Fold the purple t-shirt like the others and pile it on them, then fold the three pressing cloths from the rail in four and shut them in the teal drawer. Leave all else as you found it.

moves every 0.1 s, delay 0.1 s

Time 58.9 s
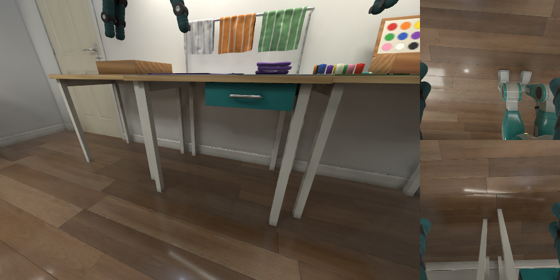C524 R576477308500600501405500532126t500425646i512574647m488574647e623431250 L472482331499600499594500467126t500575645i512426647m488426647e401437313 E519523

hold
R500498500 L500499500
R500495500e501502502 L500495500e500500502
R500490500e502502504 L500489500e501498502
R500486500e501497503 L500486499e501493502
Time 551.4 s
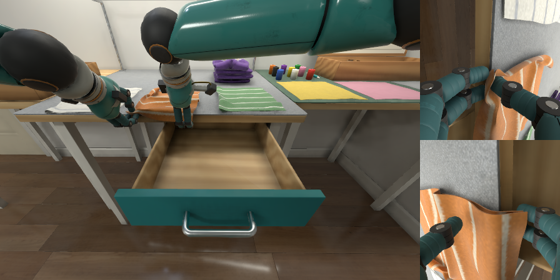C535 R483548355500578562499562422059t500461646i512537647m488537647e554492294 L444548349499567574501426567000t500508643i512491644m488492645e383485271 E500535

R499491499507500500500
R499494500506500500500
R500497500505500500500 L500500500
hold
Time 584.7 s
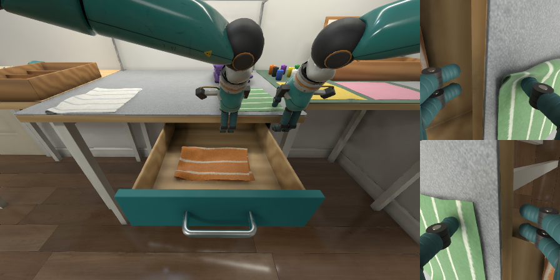C535 R553553356500582558499558418066t500456646i512539646m488540646e610480279 L513554354500582558501442582065t500543645i512461647m488460647e445485297 E500535

R500501493t500505500 L500500494t500497500
R500501492 L500500494t500496500
R500501491t500506500 L500500494
R501501491t500506500 L500501493t500496500
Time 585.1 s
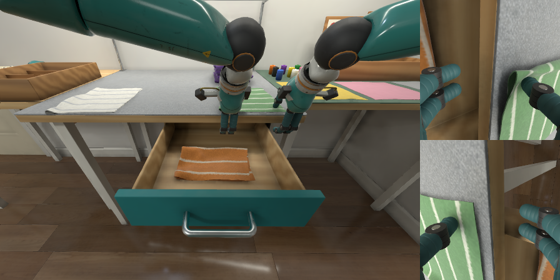C535 R553552353500582558499558418066t500456646i512539646m488540646e612480278 L513553352500582557501443582065t500542646i512461647m488460647e444485297 E500535

R501502491 L500501493t500496500
R500502490t500506499 L500501493
R500502491 L500501493
R501502492t500506499 L500501493t500496500
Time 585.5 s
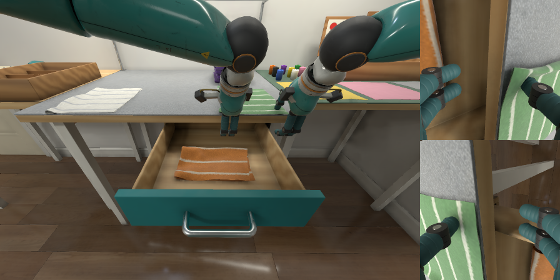C535 R553552349500582558499558418065t500458645i512539646m488540646e613480277 L513553349500582558501442582064t500542646i512461647m488460647e443485297 E500535

R501502492t500506500 L500501494
R500502492t500506500 L500501495t500495500
R500502493 L500501495
R500502494 L500501496
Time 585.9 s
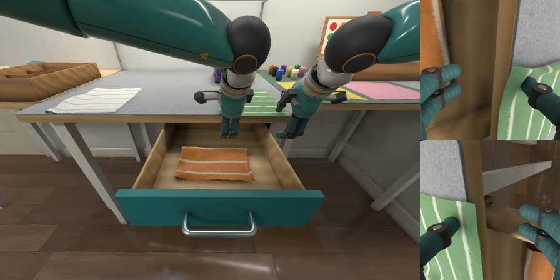C535 R553552347500582558499558418064t500458645i512539646m488540646e614480276 L513553346500582558501442582064t500542646i512461647m488460647e443485297 E500535

L500501497
Rt500506500
hold
hold
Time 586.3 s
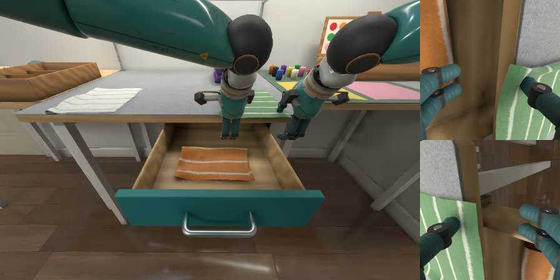C535 R553552346500582558499558418064t500459646i512539646m488540646e614480276 L513553345500582558501442582063t500541646i512461647m488460647e443485297 E500535

R501502497 L500501499
R501502496 L500501497t500496499
R501502495 L500501495
R500501495t500506499 L500501495
R500501495 L500501495
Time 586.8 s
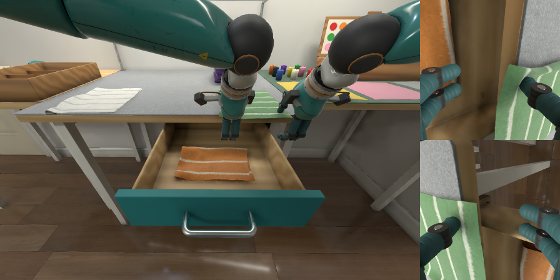C535 R553552344500582558499558418063t500459646i512539646m488540646e615480275 L513553344500582558502442582063t500541645i512461647m488460647e442485297 E500535

R500501496 L500501496
Rt500505500 Lt500497500
Rt500504500
R501502499t500503500
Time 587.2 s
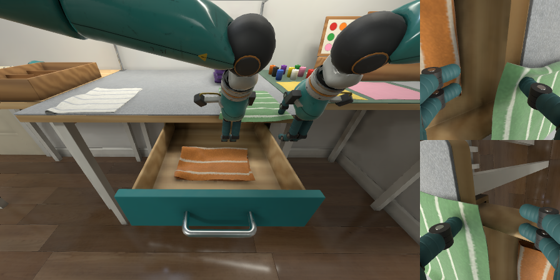C535 R553552343499582558499558418062t500461645i512539646m488540646e615480275 L513553343500582558502442582063t500541645i512461647m488460647e442486297 E500535

Rt500502500
hold
Rt500502500
R501501500t500501500 L500500500t500498500
R501497501 L500496501
R500493503 L500492503
R500493507501500500500 L500492507501500500500
R500495511502500500500t500498500 L499495511502499500500t500501500
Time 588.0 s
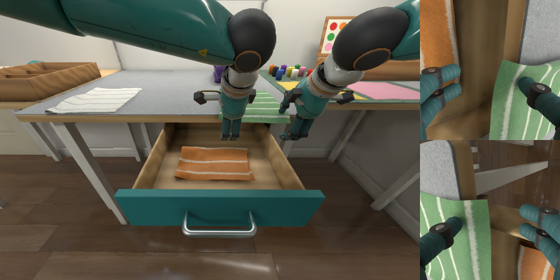C535 R553550344500582557499557418061t500461645i512539646m488540646e615479275 L513551343500582557502443582061t500539645i512461647m488460647e442484297 E500535

R500498516502500500500 L498498517502500500500t500502500
R500498519502500500500 L498498520503500500500
R500498516503500500500 L498498517503500500500
R500498511504500500500t500499500 L500497512504500500500
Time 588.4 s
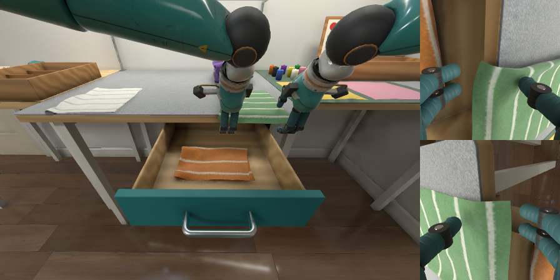C535 R553549351500580560499560420063t500460645i512539646m488540646e613479277 L512550350499580560501440580063t500540645i512461647m488460647e443484298 E500535

R500496506505500500500 L500495506505500500500
R500494502506500501500 L500494502506500500500
R501492500506500501500 L499492500506500500500
R500492500505500500500 L500492500505500500500
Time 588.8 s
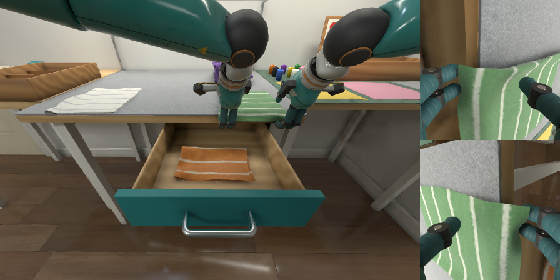C535 R553547353499575566499566425063t500459645i512539646m488540646e614480276 L512548353499575566501434575063t500541645i512461647m488460647e442483298 E500535

R500492500505500500500 L500492500504500500500
R500493500504500500500 L500494500504500500500
R501496500 L500496500
hold
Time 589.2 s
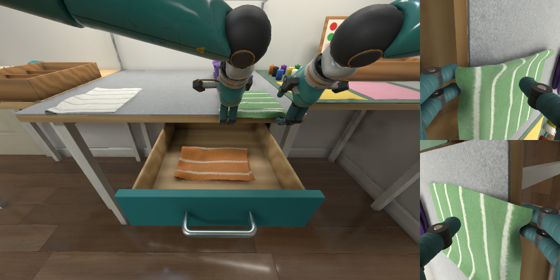C535 R554543353499571571499571429063t500459645i512540646m488540646e615479275 L512544353500571571501429571063t500541645i512461647m488460647e442483298 E500535

hold
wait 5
R500501499t500505500i500495500m500495500 L500501499t500495500i500505500m500505500
R500502498 L500501498
R500502498501500500500t500505500i500495500m500495500 L500501498t500495500i500505500m500505500
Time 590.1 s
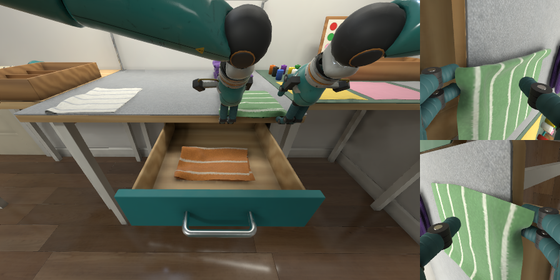C535 R554544353499571571499570429060t500461645i512538646m488538646e615480275 L512544353499571571501429571059t500539645i512462647m488462647e442483298 E500535

R500501498t500505500i500495500m500495500 L500501498t500495500i500505500m500505500
R500501498t500505500i500495500m500495500 L500501498501500500500t500495500i500505500m500505500
R500501498t500505500i500495500m500495500 L500501498t500495500i500505500m500505500
R500501498t500505500i500495500m500495500 L500502498t500495500i500505500m500505500
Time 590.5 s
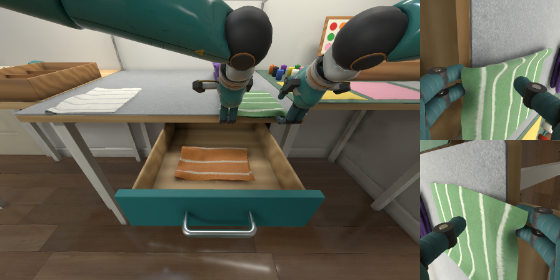C535 R554544352499570571499571430048t500467645i512532646m488532646e616480274 L512545352499570571501429570048t500533645i512468647m488468647e442483298 E500535

R500501498501500500500t500505500i500495500m500495500 L500502498t500495500i500505500m500505500
R500502498t500505500i500495500m500495500 L500501497501500500500t500495500i500505500m500505500
R500502497t500505500i500495500m500495500 L500501497t500495500i500505500m500505500e501498501
R499502497501500500500t500505500i500495500m500495500 L500502498t500495500i500505500m500505500
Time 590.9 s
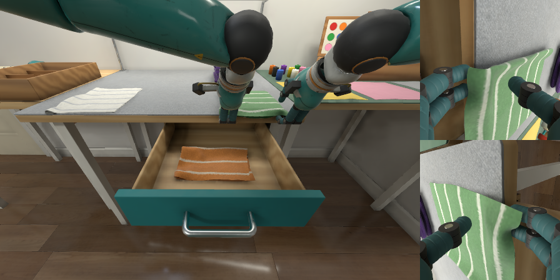C535 R554545351499570572499572430037t500473645i512527646m488527646e616481274 L512545351500569572501428569037t500527645i512473647m488473647e442483298 E500535

R500502497t500505500i500495500m500495500 L500502498501500500500t500496500i500505500m500505500
R500501497t500505500i500495500m500495500 L500502497t500496500i500505500m500505500
R500501497501500500500t500505500i500495500m500495500 L500502497t500496500i500505500m500505500
R500502498t500505500i500495500m500495500 L500501497501500500500t500496500i500505500m500505500
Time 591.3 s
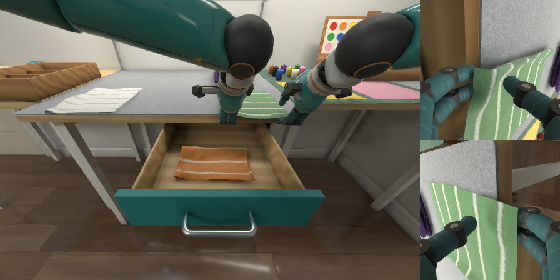C535 R553545350499569572499572431025t500479645i512521646m488521646e617482273 L512546350499569573501427569026t500522645i512479647m488479647e442484298 E500535

R500502497t500505500i500495500m500495500 L500502497t500496500i500505500m500505500
R500501497t500505500i500495500m500495500 L500502497t500496500i500505500m500505500
R500501498501500500500t500505500i500495500m500495500 L500502497t500496500i500506500m500505500
R500502498t500505500i500495500m500495500 L500501498501500500500t500496500i500506500m500505500
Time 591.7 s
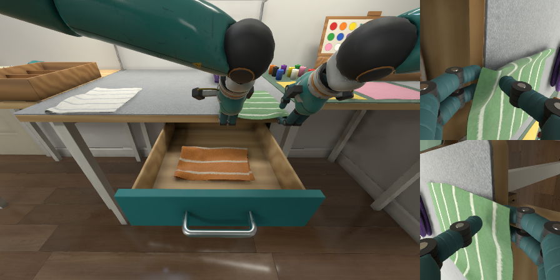C535 R553546349499568573499573432014t500484645i512515646m488516646e617482273 L512547349499568573501427568016t500517645i512484647m488484647e442484297 E500535

R500502498t500505500i500495500m500495500 L500501498t500496500i500506500m500505500
R500501498t500505500i500495500m500495500 L500501498t500495500i500506500m500505500
R500501498501500500500t500505500i500495500m500495500 L500501498t500495500i500507499m500505500
R500501498t500505500i500495500m500495500 L500501498t500494500i500509499m500506500
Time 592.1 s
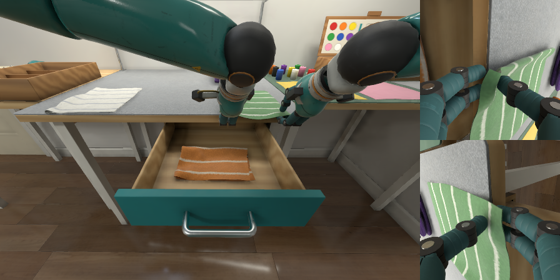C535 R553546348499568574499574432003t500490645i512510647m488510647e617483272 L512547348499567574501426567009t500515646i512487648m488490647e442485297 E500535

R500501498t500505500i500495500m500495500 L500502498501500500500t500499499i500505498m500506500
Rt500506500i500494500m500494500 Lm500506500
Rt500502499i500493499m500494499 Lm500506500
Ri500492499m500492499 Lt500493498i500509497m500502499
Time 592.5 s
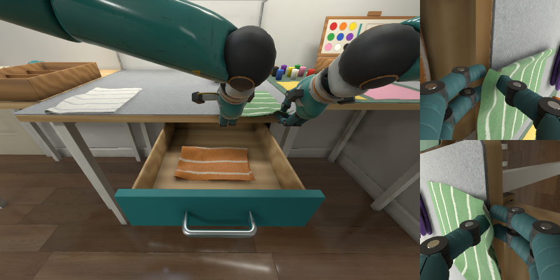C535 R553547347499567574499574433000t500492647i512508648m488508648e617483272 L512548347499567575501425567006t500515646i512488649m488496647e442485297 E500535

Rt500508496i500493497m500494497 Lt500487495i500513495m500506496
Rt500516493i500490495m500490495 Lt500481492i500518493m500509494
Rt500522490i500487493m500487493 Lt500483492i500515493m500511493
Ri500486492m500485492 Li500513494m500512494
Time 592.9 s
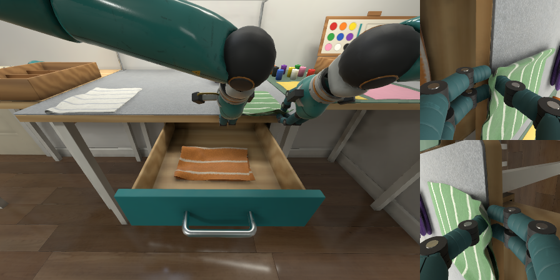C535 R553547347499567574499574433000t500491647i512506648m488506648e617483272 L512548347500567575501425567000t500512645i512494647m488496647e442485297 E500535

Rt500520490m500485493
hold
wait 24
R500500498 L500499498
R500500496 L500499496
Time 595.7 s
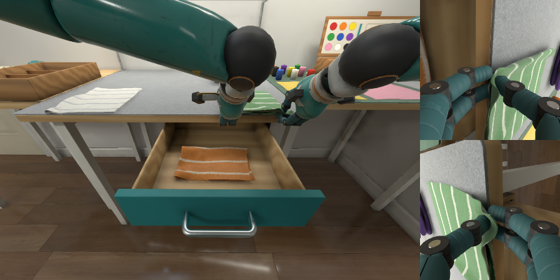C535 R553547347499567574499574433000t500493646i512506647m488506647e617483272 L512548347500567575501425567000t500512645i512494646m488495647e442485297 E500535

R500499495 L500499495
R500498494 L500500495
R501498493 L500500494
R501499493 L500500494
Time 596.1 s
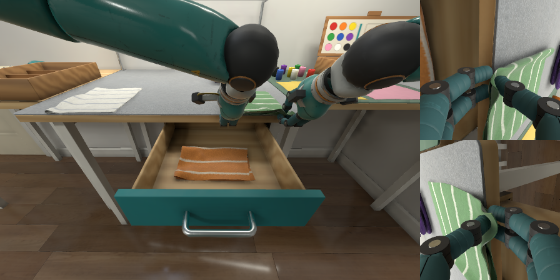C535 R553546345499567574499574433000t500493646i512506647m488506647e618483271 L512547345500567575501425567000t500512645i512494646m488495647e441485297 E500535

R500499494 L500499495
R500499495 L499499496
hold
L500500499
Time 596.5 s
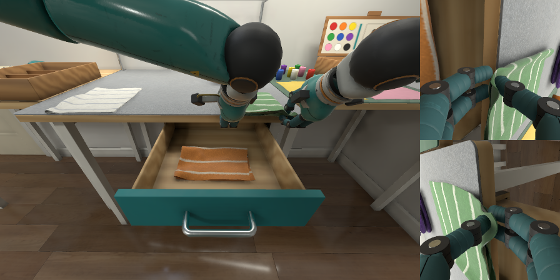C535 R553546342499567574499574433000t500493646i512506647m488506647e619483270 L512547343500567575501425567000t500512645i512494646m488495647e441486297 E500535

hold
hold
R500501500i500486493m500486493
R500502501t500509494i500494496m500494496
R500502501t500492498i500510499m500510499
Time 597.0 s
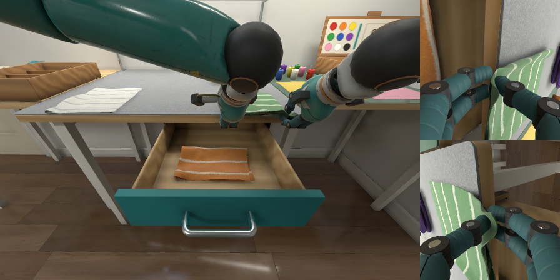C535 R553546343499567574499574433000t500493646i512506647m488506647e619483270 L512547343500567575501425567000t500512645i512494646m488495647e441486297 E500535

R500502501t500479499i500520499m500520499
R500502501t500477500i500523500m500522500
R499502501i500516501
R499502502t500493500m500507500
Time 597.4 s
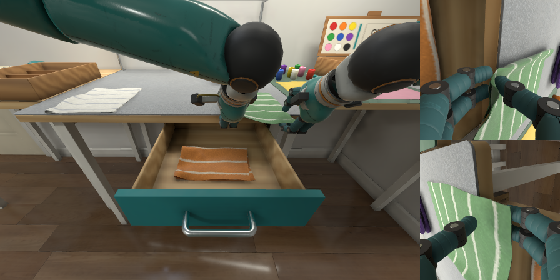C535 R553547343499567574499574433037t500472645i512526646m488526647e619483270 L512547343499567575501425567000t500512645i512494646m488495647e441486297 E500535

R500503502i500502500
R500503502
R500503501
R500502501
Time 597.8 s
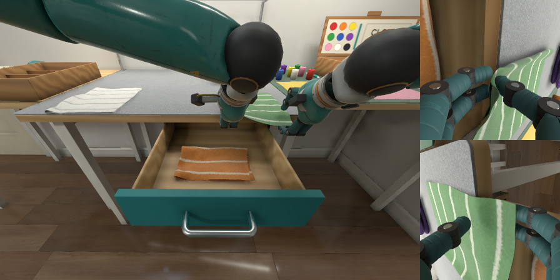C535 R553548344499567574499574433041t500470645i512528646m488528646e618484271 L512547343499567575501425567000t500512645i512494646m488495647e441486297 E500535

R500502501
R500502502
R500502501
R500502501
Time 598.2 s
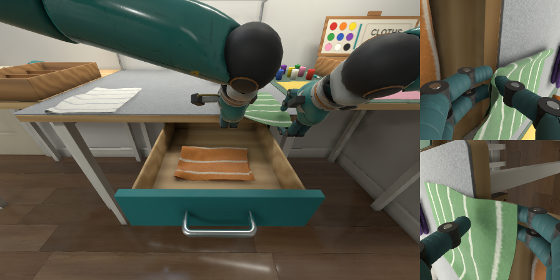C535 R553549344499567574499574433041t500470645i512528646m488528646e618485271 L512547343499567575501425567000t500512645i512494646m488495647e441486297 E500535

hold
hold
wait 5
R499499505
R499499509
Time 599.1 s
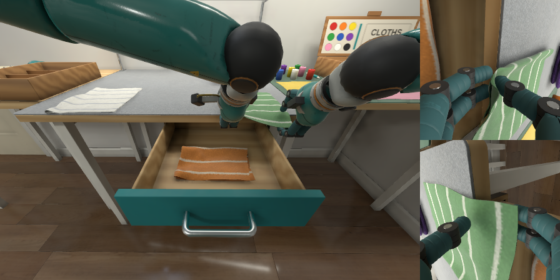C535 R553549345499567574499574433041t500470645i512528646m488528646e617485271 L512547343500567575501425567000t500512645i512494646m488495647e441486297 E500535

R500499510
R501500509
R500499508
R500498506
